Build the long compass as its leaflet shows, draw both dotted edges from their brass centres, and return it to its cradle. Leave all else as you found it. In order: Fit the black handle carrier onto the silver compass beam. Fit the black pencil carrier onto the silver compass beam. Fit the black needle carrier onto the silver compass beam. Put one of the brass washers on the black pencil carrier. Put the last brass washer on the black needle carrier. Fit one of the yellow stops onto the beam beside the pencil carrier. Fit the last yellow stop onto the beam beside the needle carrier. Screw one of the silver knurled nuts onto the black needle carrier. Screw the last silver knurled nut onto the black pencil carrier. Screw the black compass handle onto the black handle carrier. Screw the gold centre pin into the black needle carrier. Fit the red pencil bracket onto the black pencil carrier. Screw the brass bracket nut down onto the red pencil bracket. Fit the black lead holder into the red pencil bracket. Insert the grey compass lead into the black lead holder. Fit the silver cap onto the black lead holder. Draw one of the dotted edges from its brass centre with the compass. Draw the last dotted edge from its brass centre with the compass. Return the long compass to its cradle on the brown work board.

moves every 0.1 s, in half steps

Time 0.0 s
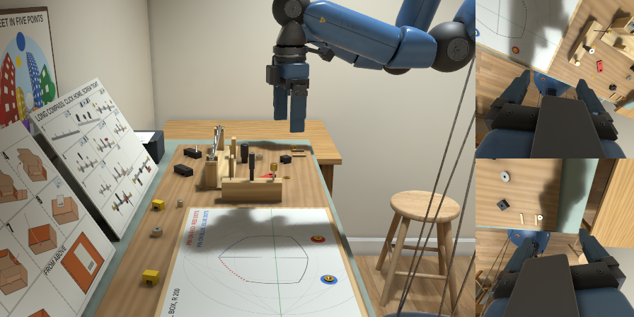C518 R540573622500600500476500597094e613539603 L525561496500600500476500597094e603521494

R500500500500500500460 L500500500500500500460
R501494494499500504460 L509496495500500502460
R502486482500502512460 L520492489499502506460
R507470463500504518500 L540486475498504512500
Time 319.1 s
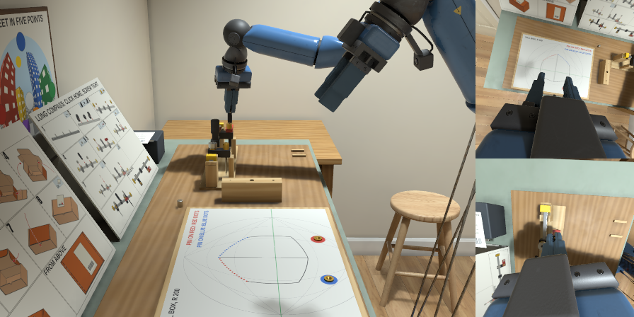C518 R493576596490595530597503523005e576528564 L532536437441580502502500600040e620547444

R500510498
R500504498
hold
R500502498
hold
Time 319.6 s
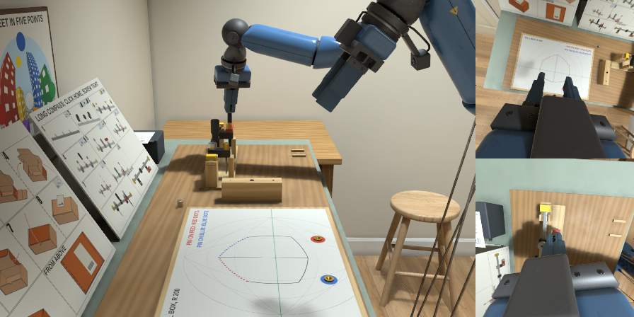C518 R493576596491595529597502523005e576528564 L531536437441581502502500600040e620547444

hold
hold
R500500498498500500513
hold
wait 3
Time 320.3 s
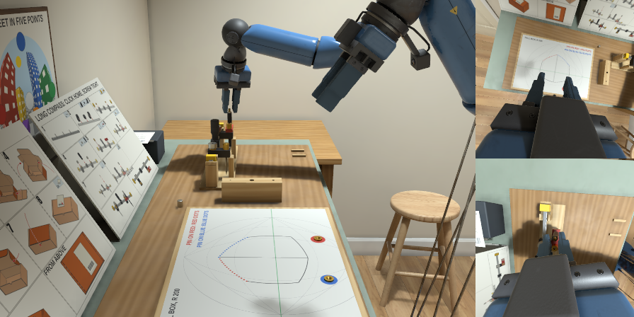C518 R493576596491596528597502523018e576528564 L531536437441581502502500600040e620547444

hold
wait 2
R500484500 L492508499498502498489
R502468498500498500522 L480520497497502492500
R513456492500488502500 L462538495496504485500
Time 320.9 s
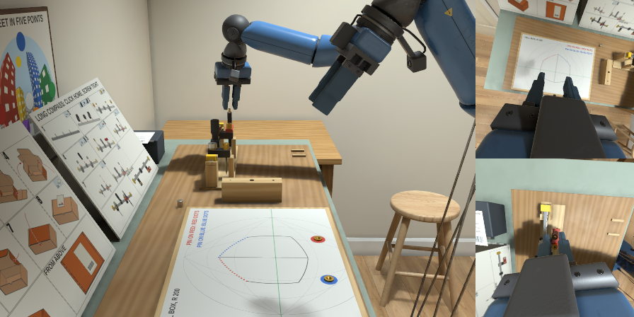C518 R493572596491596528597502523018e576528564 L529538437443582501503501600040e618547444

R527452480497474504500 L447556493497508481500
R545448464497456506500 L435568489495510475500
R563446452501442510500 L429574488494510473500
R574444446502432512500 L425574488494510473500
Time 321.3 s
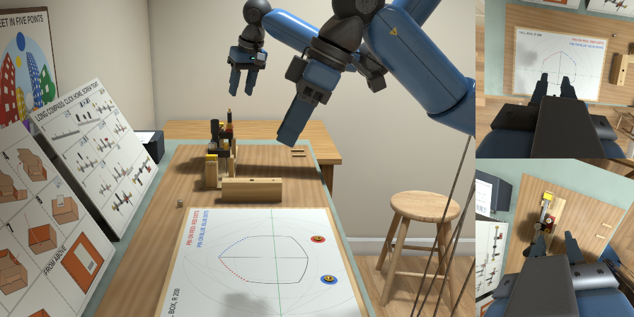C518 R502561589478595522585508552040e588536561 L515552435459591501510503599029e605544442

R581442441506428515500 L425574488494512471500
R581440441510428517500 L425576490494512471500
R579440440514428518500 L427576490496512473500
R570444447516436518500 L431570490498512473500
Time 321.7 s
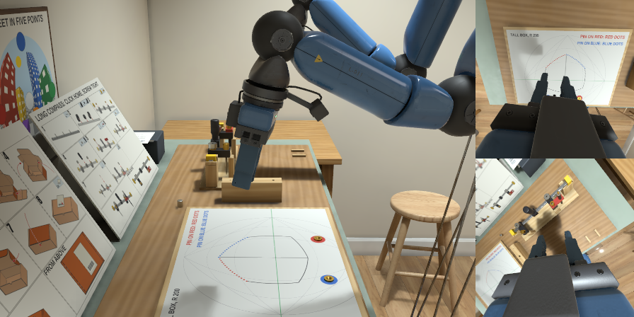C518 R520547576456589511544511589040e607544557 L499569432480598501520504598029e586537440

R561452452516446518500 L435562491497510475500
R552460461516456516500 L445552492499508482500
R543466468514464512500 L454544494498508486500
R532476476511474510500 L469530494500506488500
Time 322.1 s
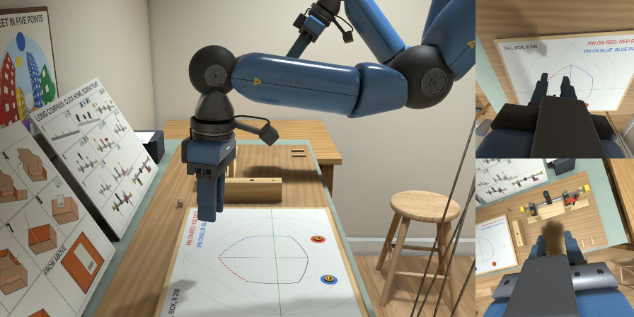C518 R532538567443582504510503599040e620547555 L486582430496600500527501596029e568525439

R520486485505484507500 L480516497499504492500
R509494493502492502500 L490508499
R502496498
hold
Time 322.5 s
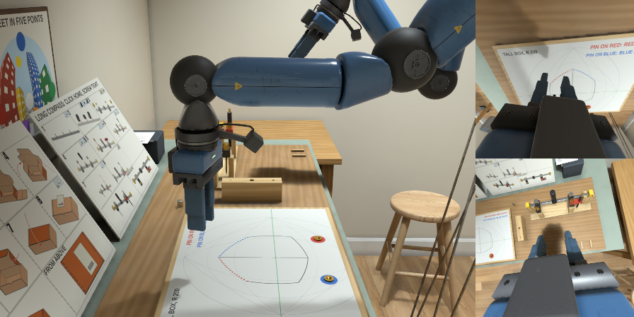C518 R534536565441580501502500600040e623547554 L483584430500600500529500596029e563520438

hold
hold
B501496500
B504487500
B507475500
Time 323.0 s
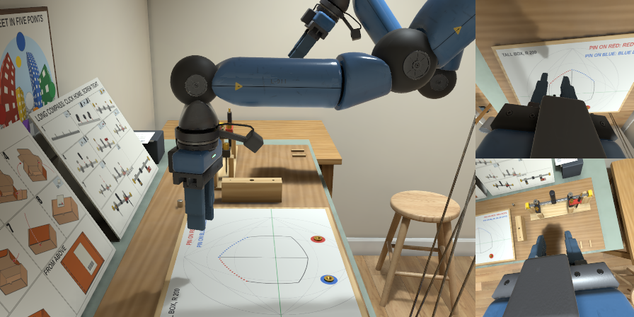C518 R534536566441580502503500600040e622547556 L483584431500600500529500596029e562520440

B509464500
B511454500
B514447500
B515442500
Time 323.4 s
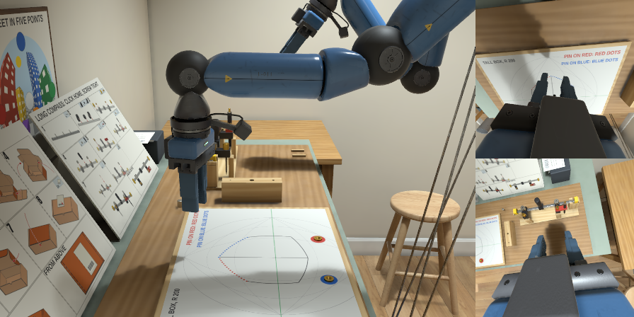C518 R529536586441580501503500600040e618547575 L478584451500600500529500596029e558520460

B516440500
B516439500
B516439500
B515441500
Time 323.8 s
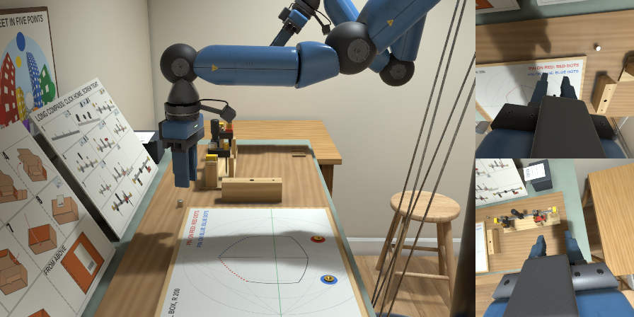C518 R523536614441581501503500600040e611547603 L472584479500600500529500596029e551520487

B513446500
B512453499
R503498496 B510461499
B508471500
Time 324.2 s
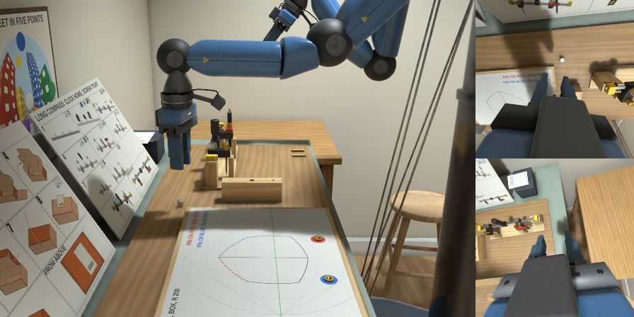C518 R518536637441581501503501600040e607547625 L467584502500600499529501596029e546520509

B505482501
B502493500
hold
hold
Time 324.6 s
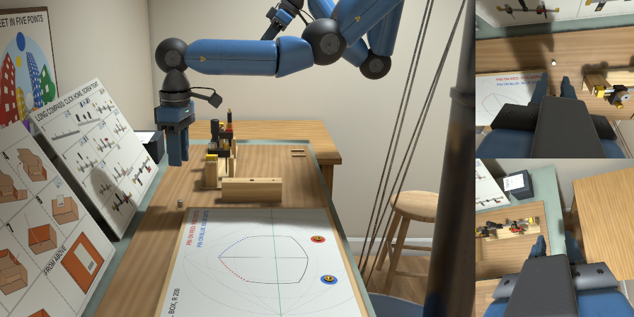C518 R516536641441581501503501600040e605547629 L466584506500600500529500596029e545520514

hold
hold
hold
hold
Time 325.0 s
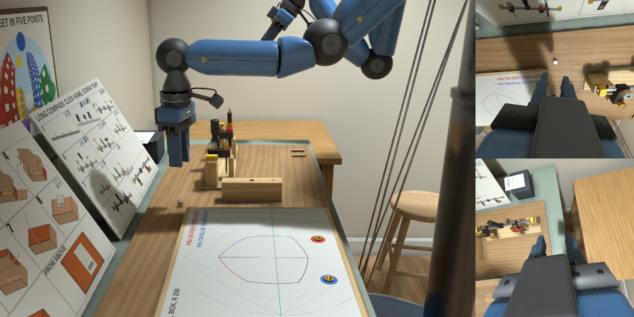C518 R517536640441580501503500600040e606547629 L466584505500600500529500596029e545520513

hold
hold
hold
R502502498 L500502498
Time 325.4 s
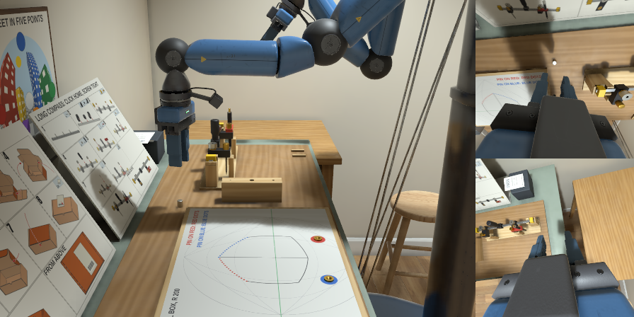C518 R517536641441581501503500600040e605547629 L466584505500600500529500596029e545520514

R500516500e500516500 L500516500e500516500
R500534502e498534500 L500532502e500534500
R500544502e502544500 L500544502e500544500
R500548500e506542499 L500548500e500542500
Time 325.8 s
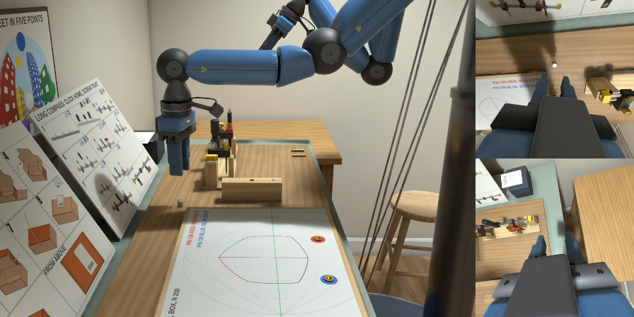C518 R517543641441581501503500600040e606553629 L466591506500600500529500596029e545526514

R500546500e506540499 L500548500e500540500
R500538498e498540500 L500538500e500540500
R502522498e488536502 L500522500e502538500
hold
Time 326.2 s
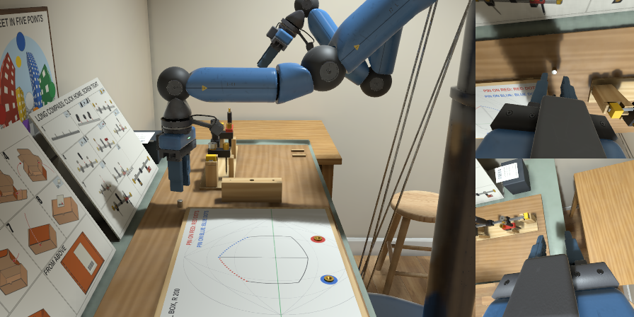C518 R517551640441581501503500600040e606562629 L466599505500600500529500596029e545534514

R500500502
hold
hold
hold
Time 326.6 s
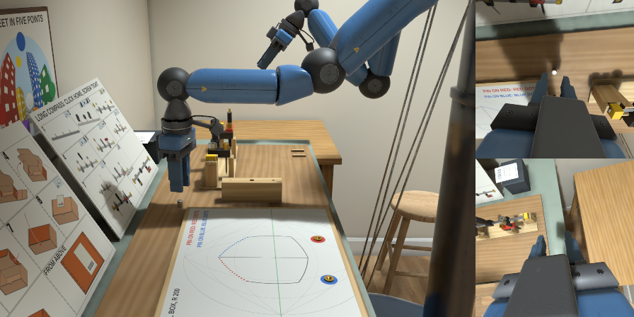C518 R517551641441580501503500600040e605562629 L466599506500600500529500596029e545535514

L500510500
L498522500
L498534500
L498540498
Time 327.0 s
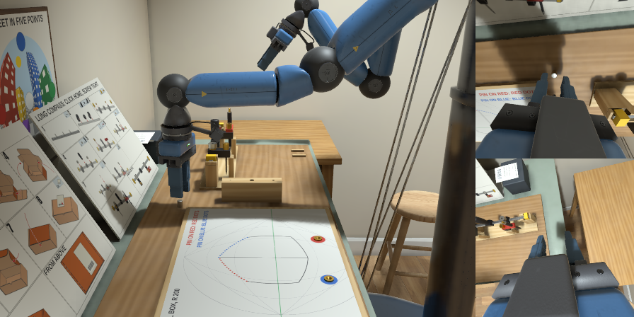C518 R517551641441581501503500600040e605562629 L465604505500600500529500596029e544534513

L498534498
L498520500
L500510500
hold
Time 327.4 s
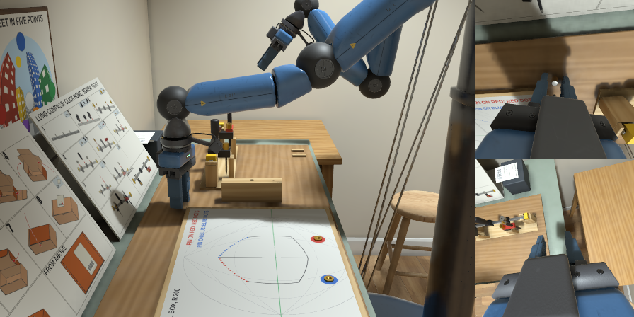C518 R517551641441581501503500600040e605562629 L465609505500600500529500596029e542532513

hold
L500498500500498500471
hold
hold
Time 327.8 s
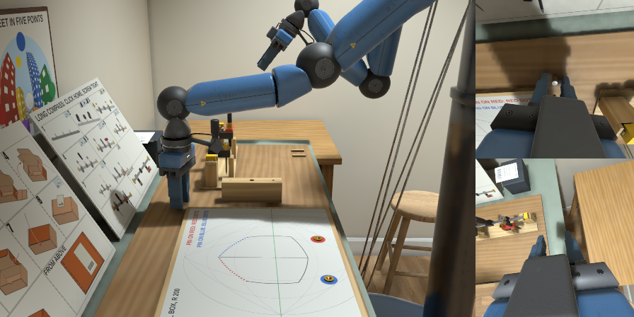C518 R517551641441581501503500600040e605562629 L465609505500600500528500596029e542532513

hold
hold
hold
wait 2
R500494500 L502496500
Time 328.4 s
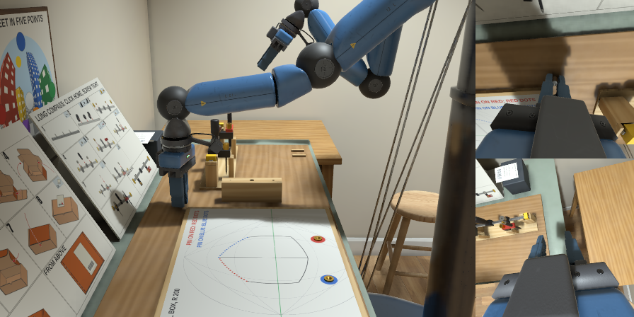C518 R517551641441581501503500600040e605562629 L465609505500600500528500596012e542532513

R500482500e500482500 L502482500e502484500
R500466500e502464500 L500466500e500464500
R502454500e498456500 L500452500e500458500
R502450500e492458501 L502450500e504464501
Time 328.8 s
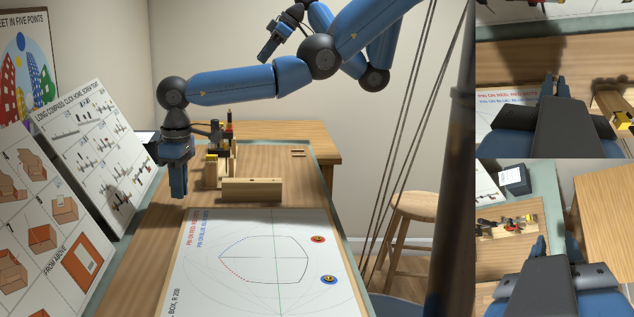C518 R517544641441581501503500600040e605556630 L465602505500600500528500596012e543526513

R500454500e494460501 L502454500e502462500
R500464500e504460499 L500464500e500460500
R500478500e514466498 L500478500e496460499
hold
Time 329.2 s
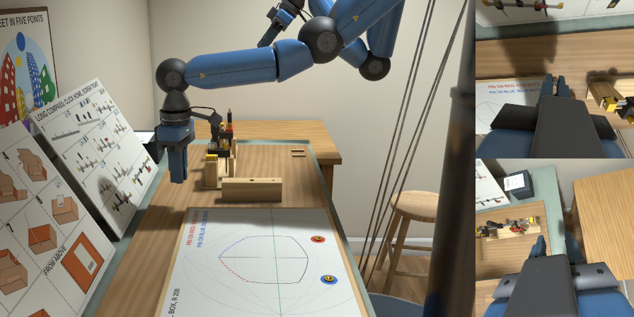C518 R517536641441581501503500600040e605547629 L465594505500600500528500596012e543518513

hold
hold
hold
hold
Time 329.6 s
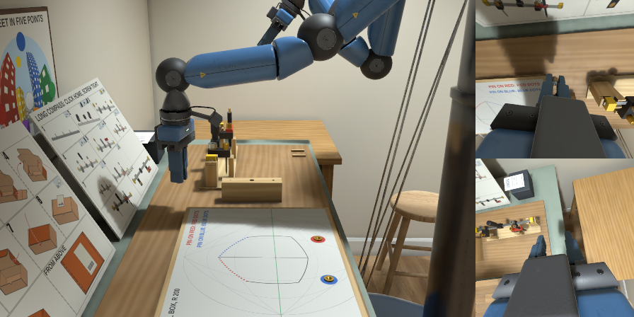C518 R517536641441581501503500600040e605547629 L465594505500600500528500596012e543517513

L500484502
L501466506
L507446521
L516434543
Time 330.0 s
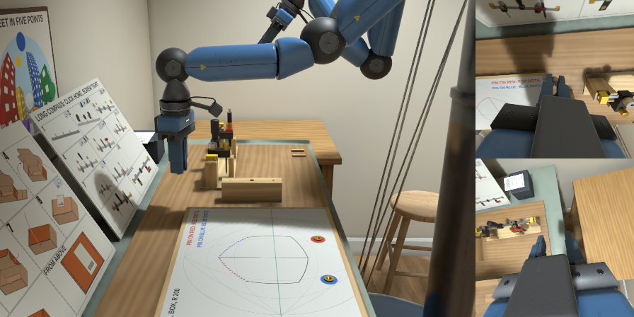C518 R517536641441581501503500600040e605547629 L466587507500600500528500596012e545520514

L522440574
L529456599
L533466610
L535470614
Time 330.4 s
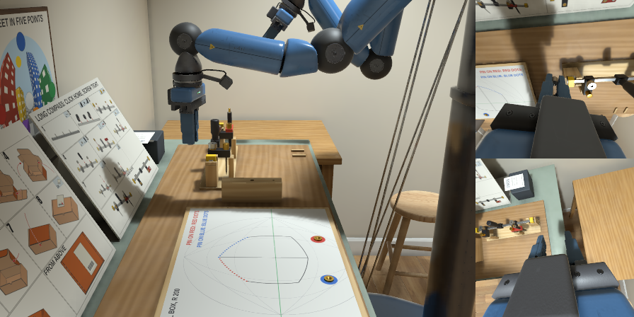C518 R517536641441581501503500600040e605547629 L471577527500600499528501596012e551526523

L535470614
L535470612
L535470610502502500500
L535470612
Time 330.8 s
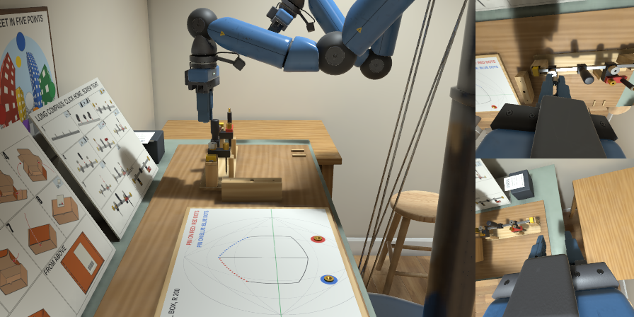C518 R517536641441581501503500600040e605547629 L479570552499600500529500596012e555528533

L533470612
L533470612500500498500
L533470612
L533472610
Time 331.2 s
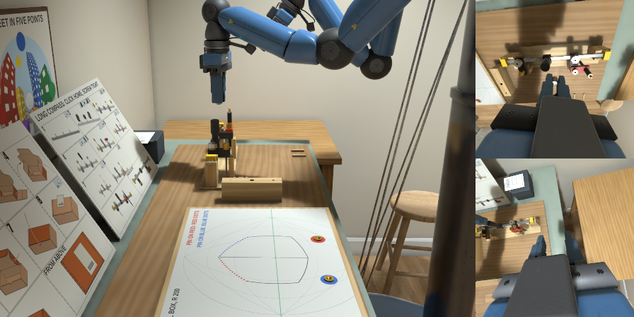C518 R517536641441581501503500600040e605547629 L486564577500600500529500596012e557526545

L531484597
L525500580
L517526555
L510546532
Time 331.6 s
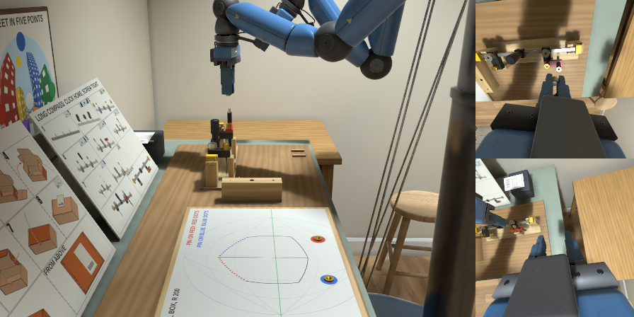C518 R517536641441580501503500600040e605547629 L492564595500600500529500596012e558523553

R500500498 L504544513
L500528502
L500514500
hold
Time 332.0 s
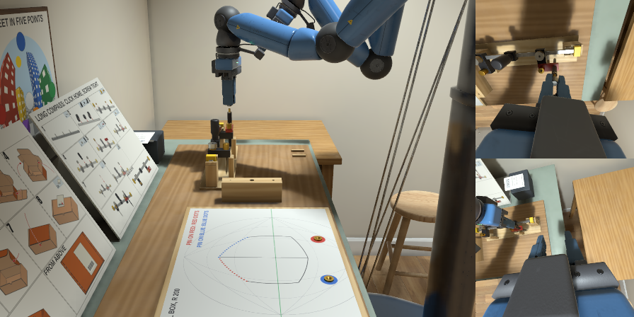C518 R517536641441581501503500600040e605547629 L492571596500600500529500596012e559524553

hold
hold
hold
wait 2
L500508498
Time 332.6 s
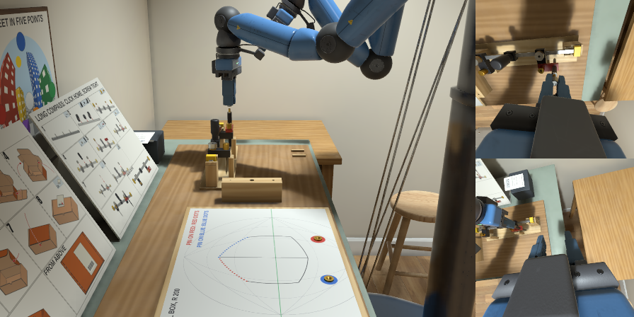C518 R517536641441581501503500600040e605547629 L492571596500600500529500596012e559524553

L500516498
L500520498
L500518500
L500512500
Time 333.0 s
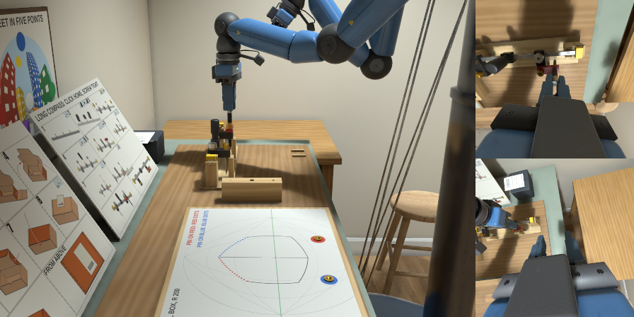C518 R517536641441580501503500600040e605547629 L492575596500600500529500596012e559524553

hold
hold
hold
L500502500
L500500500500500500513
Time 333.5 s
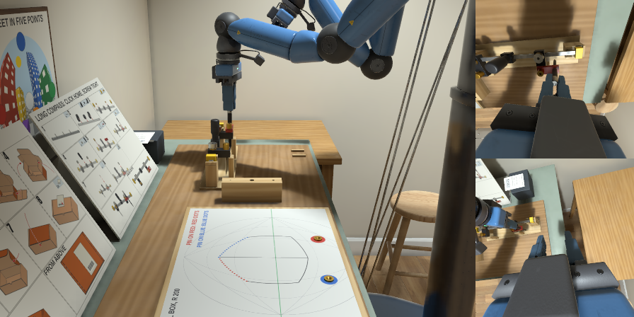C518 R517536641441580501503500600040e606547629 L492575596500600500529500596012e559524553

hold
hold
hold
hold
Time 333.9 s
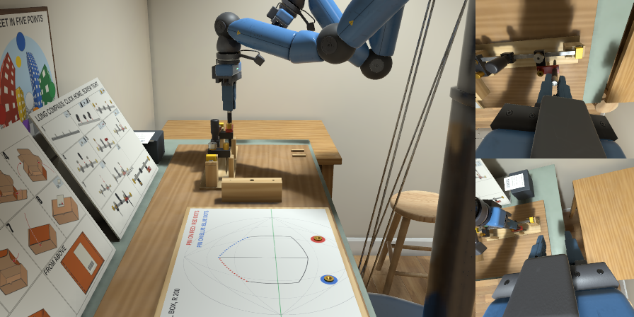C518 R517536641441581501503500600040e605547629 L492575596500600500529500596022e559524553

hold
hold
hold
L500490500
L500482500
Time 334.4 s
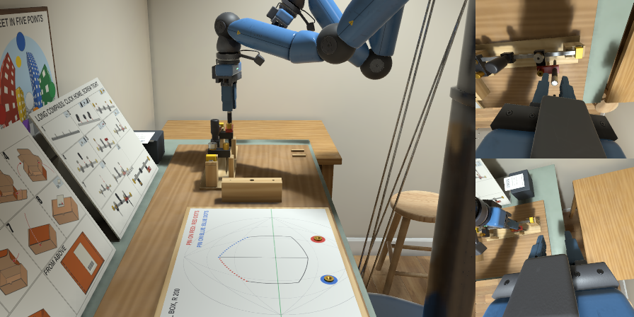C518 R517536641441581501503500600040e605547629 L492574596500600500529500596025e559524553

L500482500
L500486500
L500492500
hold
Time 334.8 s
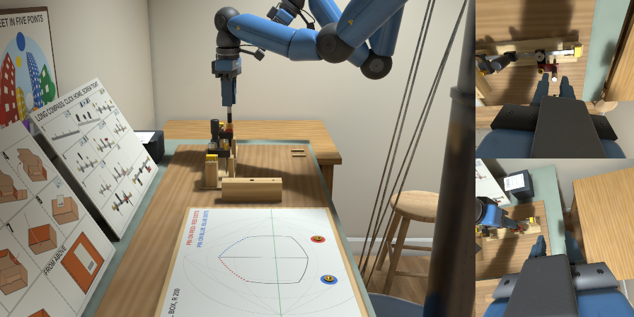C518 R517536641441580501503500600040e605547629 L492571596500600500529500596025e559524553

hold
L500500498500500500475
hold
hold
hold
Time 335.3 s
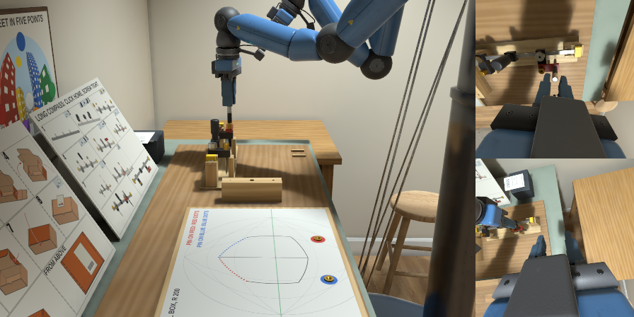C518 R517536641441581501503500600040e605547629 L492571596500600500529500596012e559524553

hold
hold
hold
L502504500
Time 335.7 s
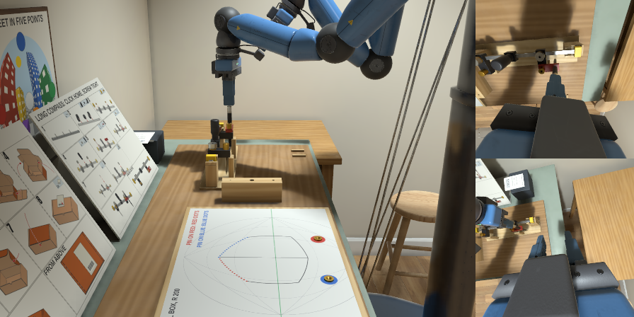C518 R517536641441581501503500600040e605547629 L492571596500600500529500596000e559524553

L502508500
L500508500
hold
L500506500
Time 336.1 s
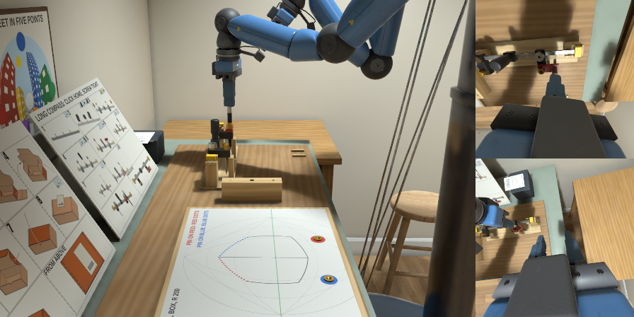C518 R517536641441580501503500600040e605547629 L492572596500600500529500596000e559524553

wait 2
L500512500
L500520500
L500530500
L500538498
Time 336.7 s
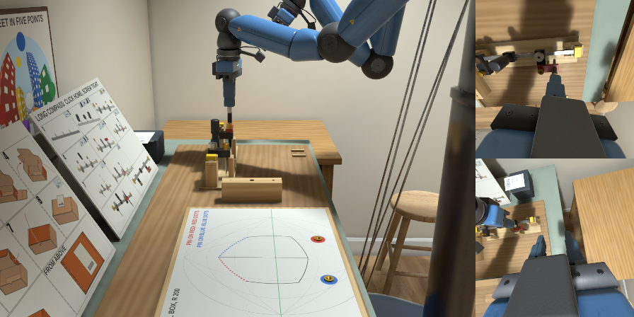C518 R518536640440580501503500600040e606547629 L493573596499600501529500596000e559524553

L498544498
L498550498
L498552498
hold
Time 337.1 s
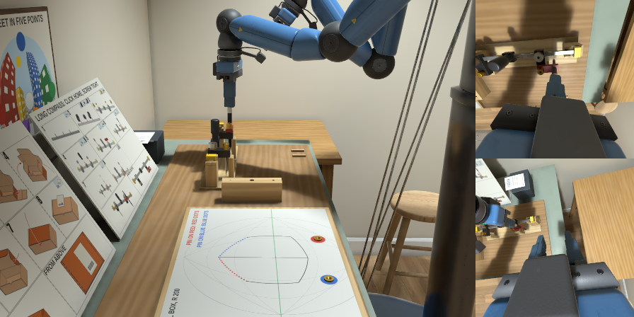C518 R518536640440580501503500600040e606547629 L493573597498600501529500596000e559523553

L498540498
L498526498
L498514498
L498504498
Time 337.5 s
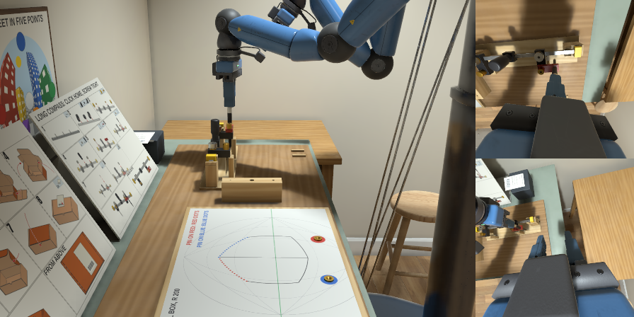C518 R517536640441580501503500600040e606547629 L492573596500600500529500596000e559524553

hold
L500504500
hold
hold
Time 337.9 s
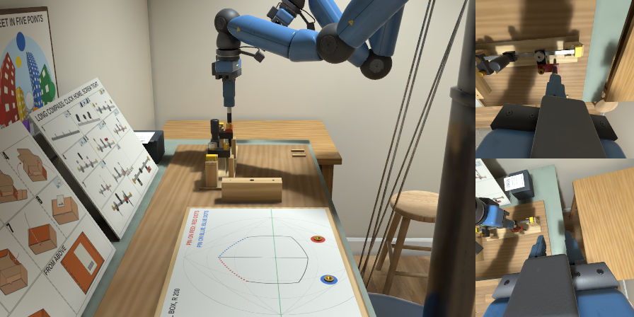C518 R517536641441580501503500600040e605547629 L492572596500600500529500596000e559524553

L498490500
L497476495500498500540
L493470479500490500540
L488472458500482500540
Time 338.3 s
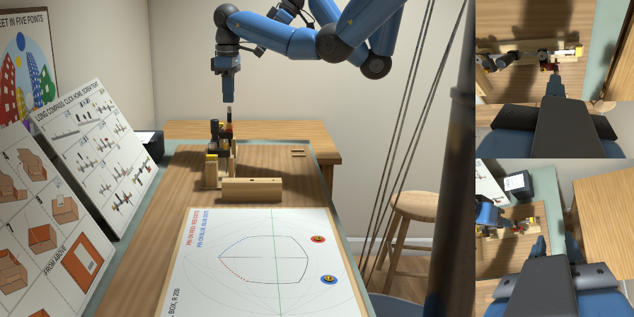C518 R517536641441581501503500600040e605547629 L491568594500600500526500597003e558524552

L479482432500470500539
L473492416500460500500
L472498411500460500500
L474500422498464500500
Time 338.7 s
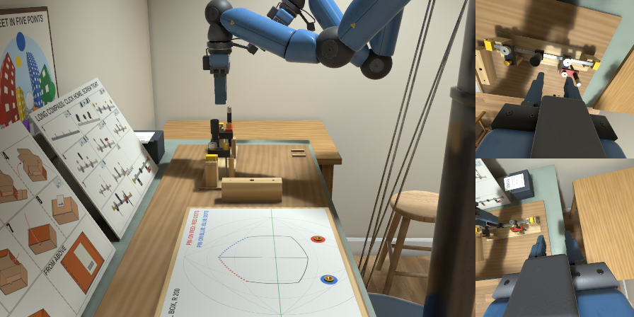C518 R517536641441580501503500600040e605547629 L486566577500600501500499600042e557526545

L480510441498472500500
L487518460500482500500
L495520479500490500500
L499518494
